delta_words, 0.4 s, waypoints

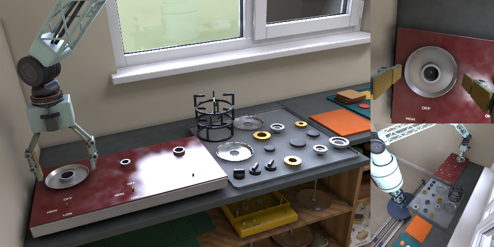R -424 556 881, -1 100 0, 95 1 30, 150. Base. Camera 1409, -3 43 90, 100 7 0

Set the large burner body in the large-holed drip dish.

R right 85 up 32 away 16 tipaway 0 close 40 B500500500
